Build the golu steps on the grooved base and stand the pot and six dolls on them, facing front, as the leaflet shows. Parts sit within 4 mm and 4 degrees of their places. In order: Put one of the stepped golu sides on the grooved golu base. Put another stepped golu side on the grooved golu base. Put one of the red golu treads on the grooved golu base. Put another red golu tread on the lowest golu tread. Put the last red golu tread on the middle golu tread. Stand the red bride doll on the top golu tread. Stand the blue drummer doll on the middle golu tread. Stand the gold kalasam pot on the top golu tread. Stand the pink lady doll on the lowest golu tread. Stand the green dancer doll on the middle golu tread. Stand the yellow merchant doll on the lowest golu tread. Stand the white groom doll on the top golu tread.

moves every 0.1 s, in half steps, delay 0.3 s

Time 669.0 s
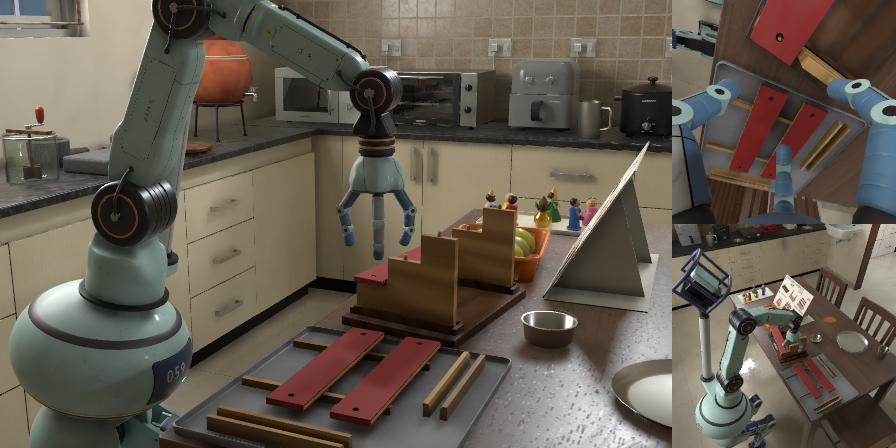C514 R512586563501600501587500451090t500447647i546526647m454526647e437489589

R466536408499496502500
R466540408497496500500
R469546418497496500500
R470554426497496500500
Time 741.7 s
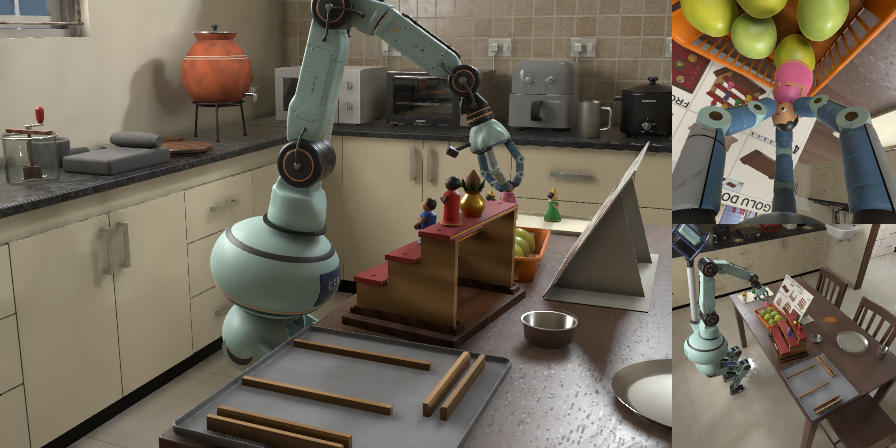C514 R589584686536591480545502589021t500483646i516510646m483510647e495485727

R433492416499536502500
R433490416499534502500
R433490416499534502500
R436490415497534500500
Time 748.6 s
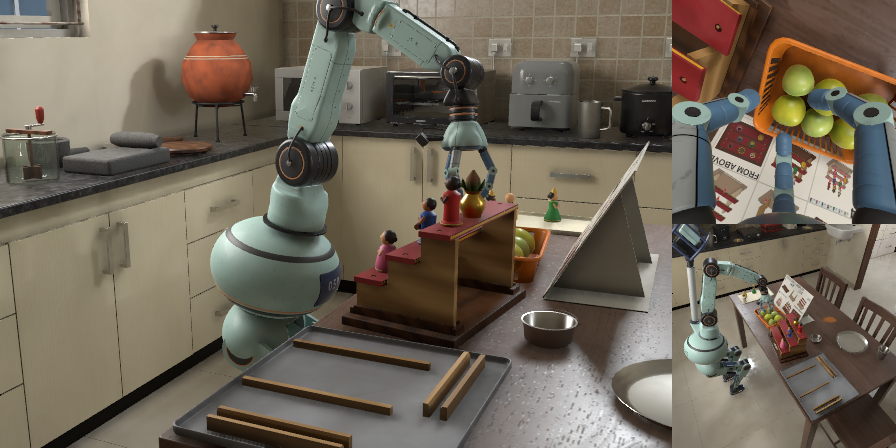C514 R569583665503598483544514589052t500466647i529517646m471517646e503487722

R560512587510452503500
R561512589512452501500
R560512587513454499500
R562512588513452499500
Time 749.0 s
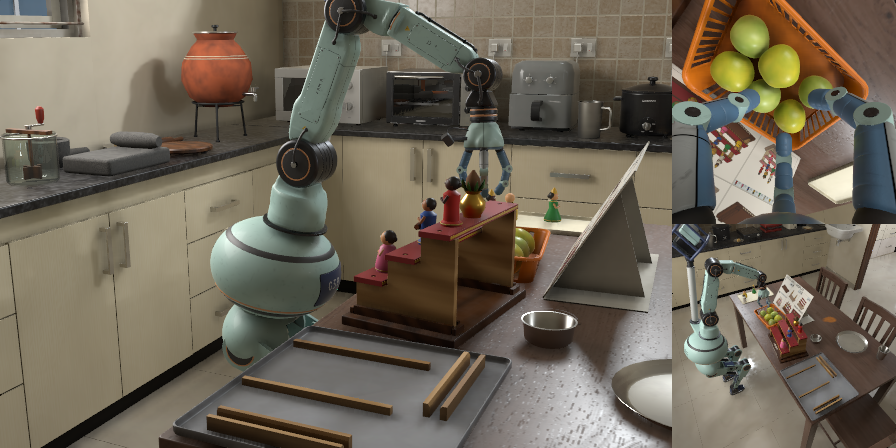C514 R582585685503600491509508599052t500466647i529517646m471517646e508488722

R560512587511452498500
R560512587511454498500
R562512588512456497500
R562512588511456495500
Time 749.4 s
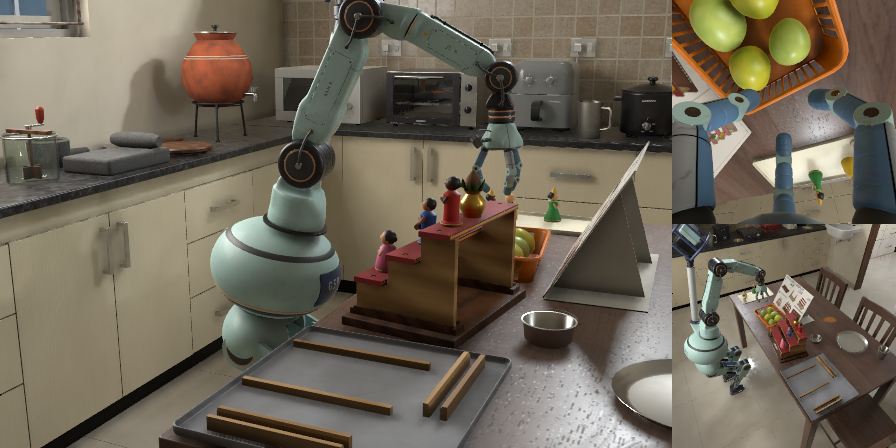C514 R596588705503600500473500596052t500466647i529517646m471517646e517492722

R562512588509458494500
R562514588510460493500
R562514588510460493500
R562512588509462494500
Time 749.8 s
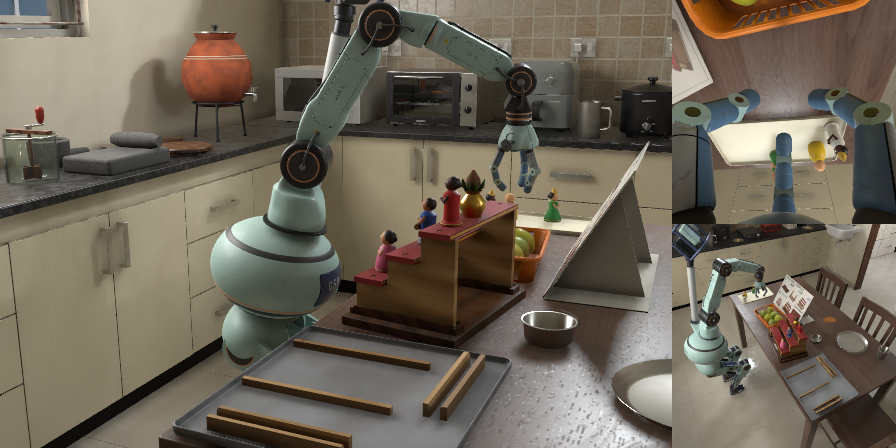C514 R609590724503600508442495581052t500466647i529517646m471517646e527497724

R560512587509466494500
R560512587509468492500
R560512587509470492500
R559512585508474493500
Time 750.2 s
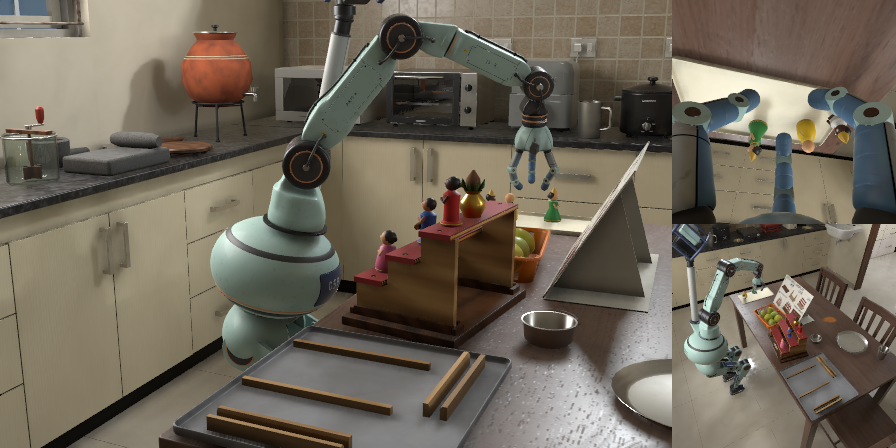C514 R622593744503599516421493560052t500466647i529517646m471517646e539505729

R558514583505476494500
R548510570505482494500
R537508554504488495500
R521504528502494497500
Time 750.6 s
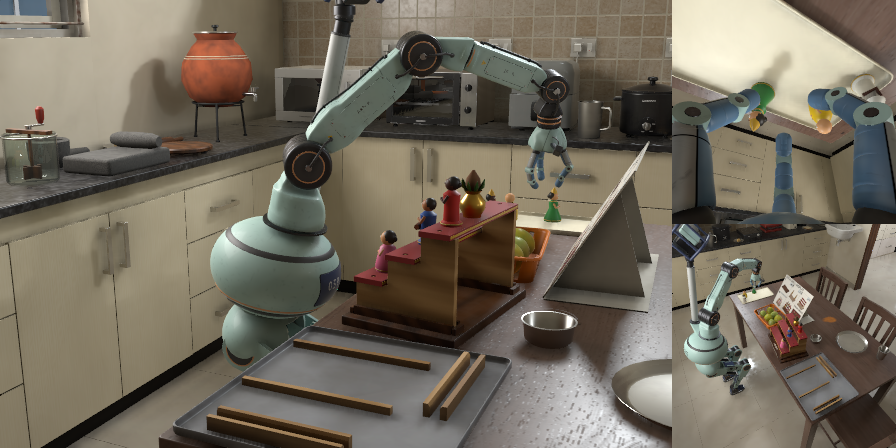C514 R635595763503598521409494541052t500466647i529517646m471517646e551517737

R508502509
hold
hold
R502520504503500500500t500505500i496498500m504498500
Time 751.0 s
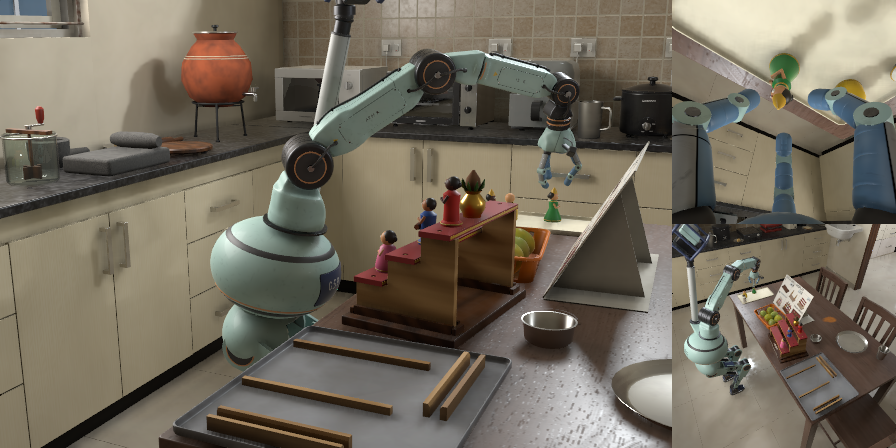C514 R642597772504597523406496534052t500466647i529517646m471517646e555523741

R503538510
R503542510t500505500i496498500m504498500
R503536510t500505500i496498500m504498500
R502526507t500505500i496498500m504498500
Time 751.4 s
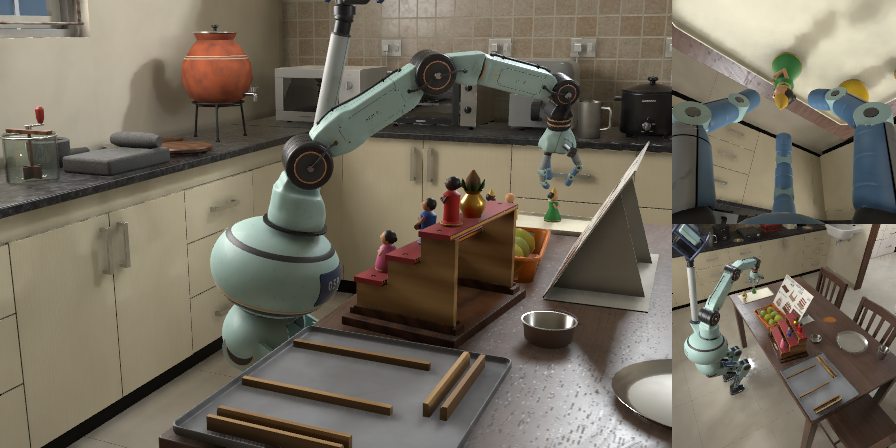C514 R642599773504597525406496534047t500469647i528516646m472516646e556525741

R502518504t500505500i496498500m504498500
Rt500505500i496497500m504498500
R500502500t500505500i496497500m504498500
Rt500505500i496497500m504498500
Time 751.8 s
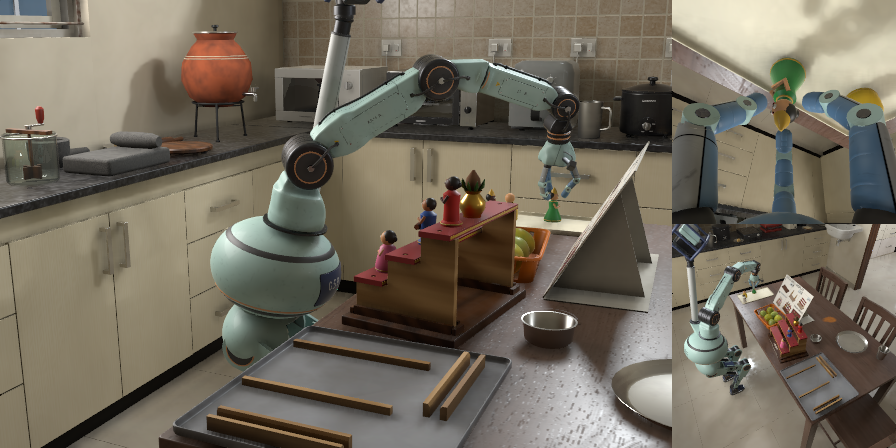C514 R643606775504597525406496534036t500475646i523514646m477513646e558527742

R500500500t500505500i496498500m504498500
Rt500505500i496498500m504498500
Rt500505500i496498500m504497500
Rt500499500i496498500m499500500
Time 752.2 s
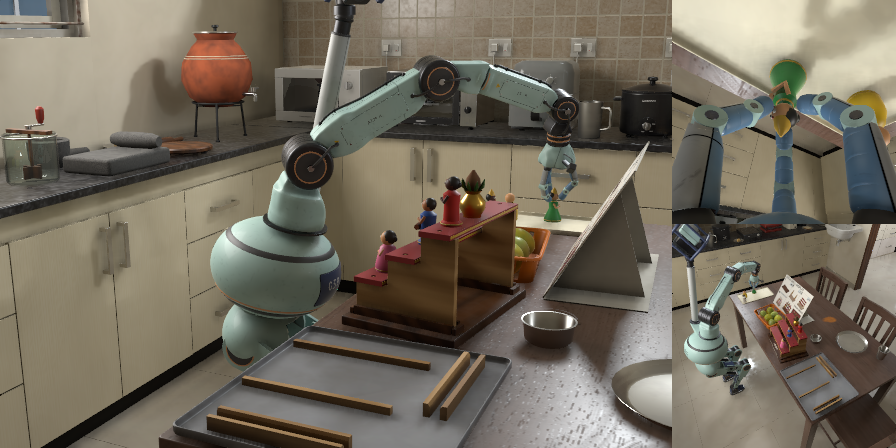C514 R643607775504597525406496534025t500481647i518510647m482511646e558527742

Rt500502499i497499499m503498499
Rt500506497i494496496m507495496
Rt500508497i493496496m509494496
hold
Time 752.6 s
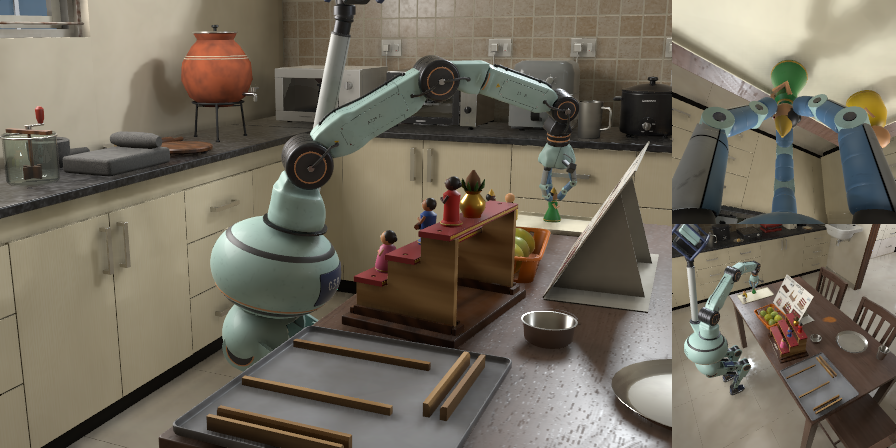C514 R643607775504597525406496534021t500483647i516509647m482511647e558527742

Rm508495496
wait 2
R492476487500502500500
R482452470500506500500
R469446445500518500500
R460452426500530500500t500507497m509494496
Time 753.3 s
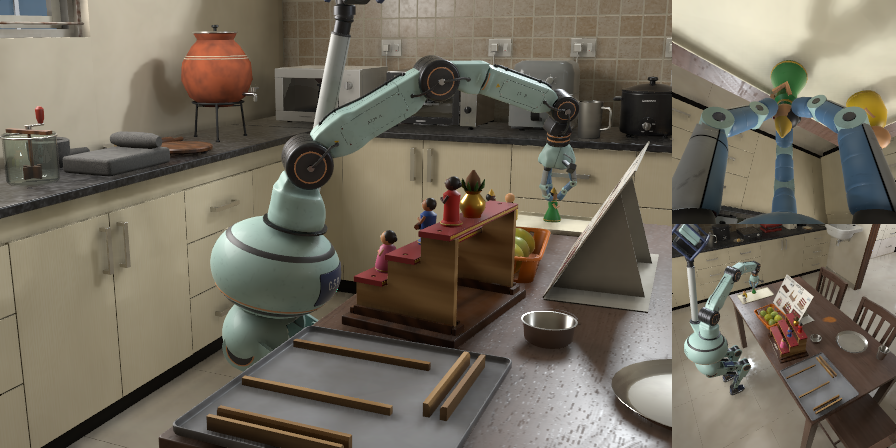C514 R643607775504597525406496534019t500484647i515509646m484510646e557525741

R454456417500538500500t500508496i492495496m510493495
R451460414500544500500t500509496i490494495m511493494
R450460413500548500500
R451460414499550502500
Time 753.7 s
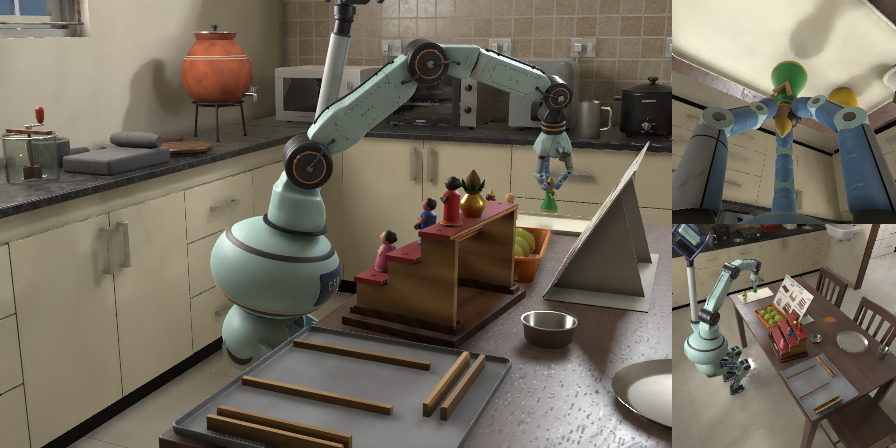C514 R636596762509597524413496549018t500485647i515509646m484510646e545511733

R451460414500554503500
R452462413500556503500
R451466412499560502500
R451470412499564502500
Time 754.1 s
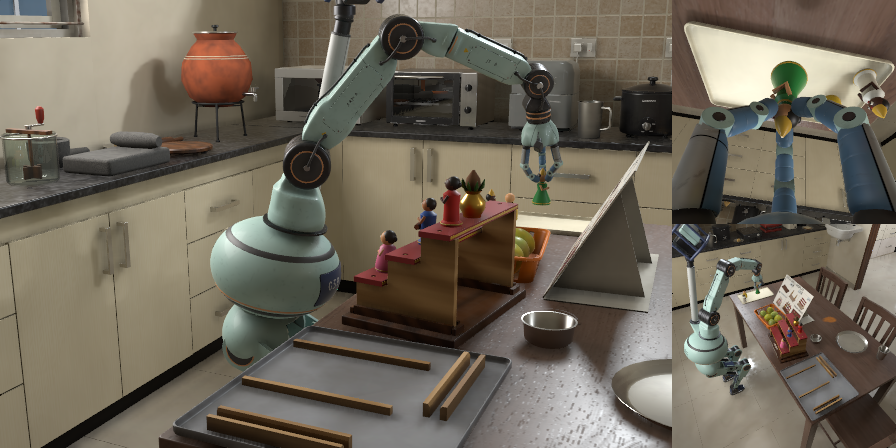C514 R625587742518597519437496578018t500485646i515508646m484510646e530498727

R451476412500564500500
R450482409499566502500
R452484410499568502500
R450486409499570502500
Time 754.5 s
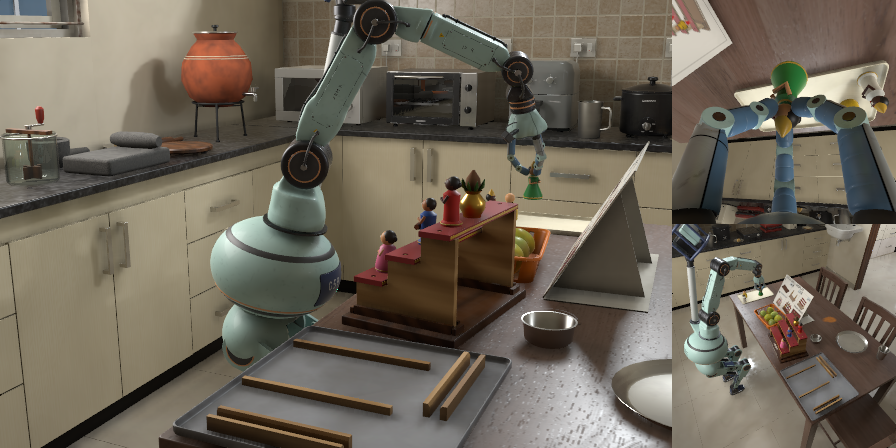C514 R614580723524596510479495598018t500485646i515508646m484510646e515491724

R450488409499570502500
R452490413499568502500
R452492413499568502500
R454492411499568502500
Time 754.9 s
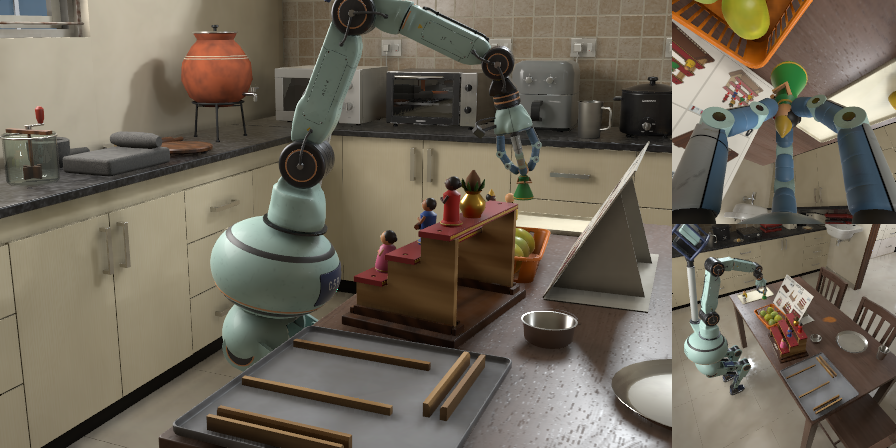C514 R603577703526597497531495595018t500485646i515508646m484510646e506487724

R455490410499568502500
R453490408499568502500
R451490407499570502500
R451490407499570502500
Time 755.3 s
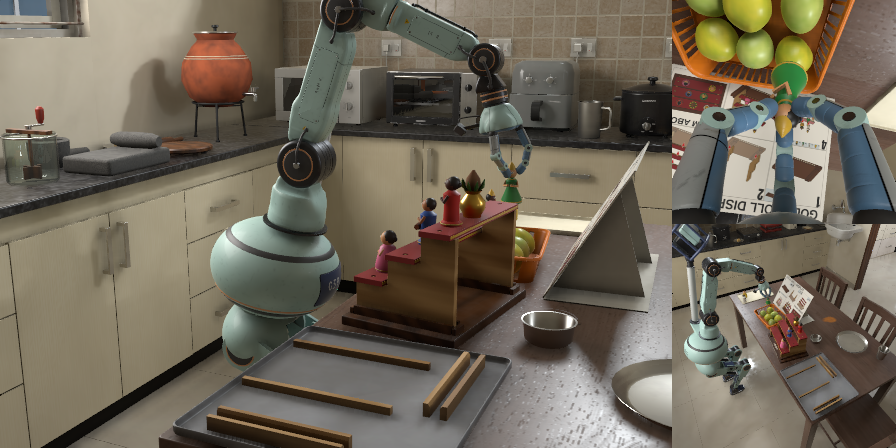C514 R592575683521597485574495567018t500485646i515508646m484510646e503486723

R453490406499566502500
R451490404499566502500
R451490407499560502500
R451490404499558502500
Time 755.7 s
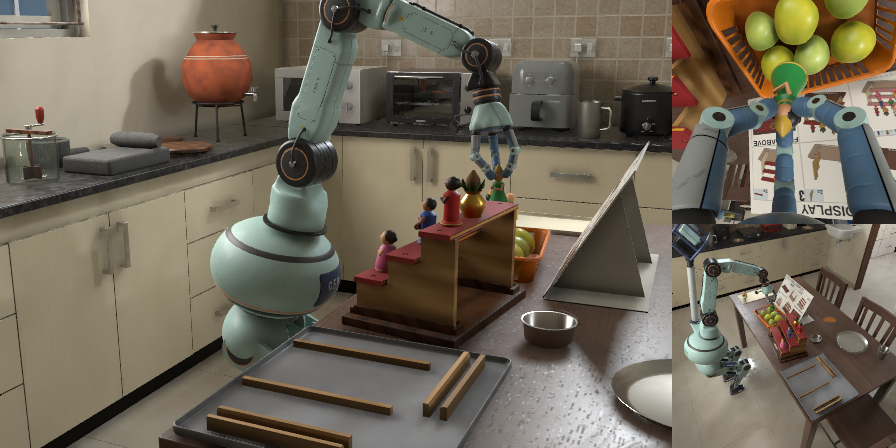C514 R580573663510597477598495521018t500485646i515508646m484510646e505487721

R453492406499556502500i490496495m510492495
R451492407499554502500
R450490406499550502500
R450492406499546502500
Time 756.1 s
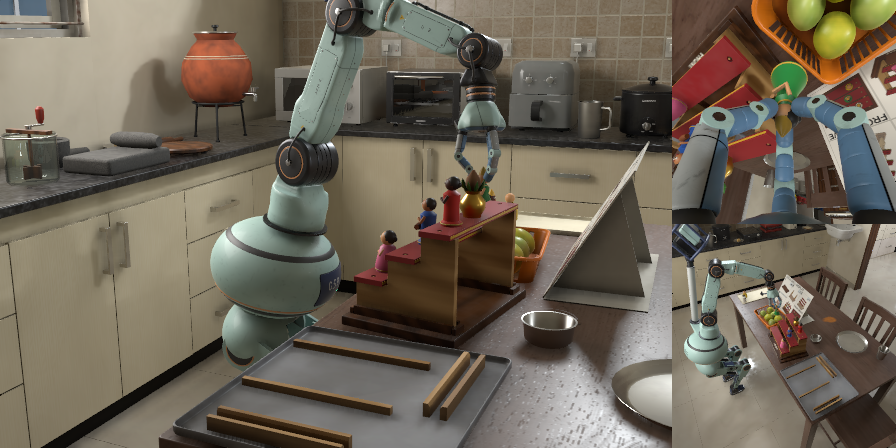C514 R569571642498597476597495475018t500485646i515508646m484510646e509490714

R453494408499540502500
R457498416499532502500
R466508438497522500500
R477518461497514500500
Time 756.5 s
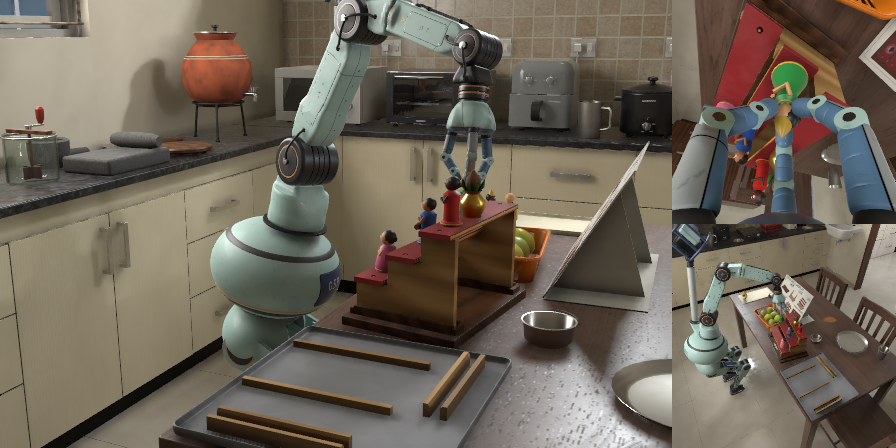C514 R558569622489597478581496442018t500485646i514509646m483510646e514495702

R490514483
R499504494
hold
Ri491494496
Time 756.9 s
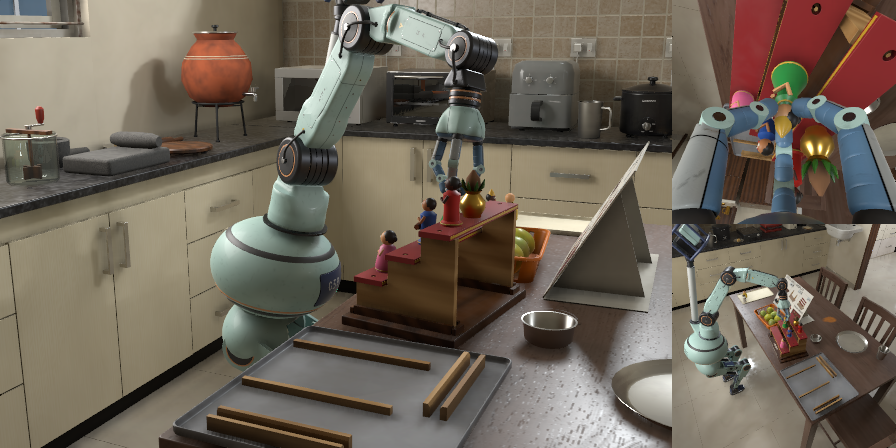C514 R551571610485597480571496430018t500485646i514509646m483510646e515499695

hold
R500502503502498501500
R500506503503496502500
R502508501503496502500
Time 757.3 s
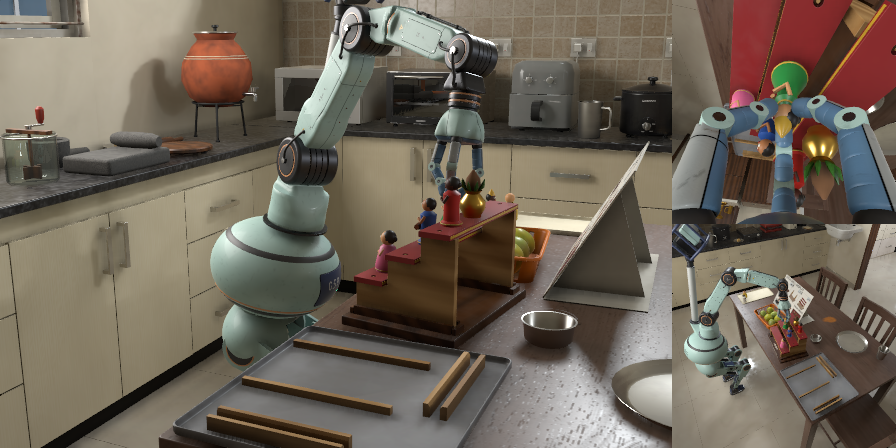C514 R551571609485597479571496430018t500485647i514509646m484510646e515499695

R500508500
R500506500
R500504500
R500504500
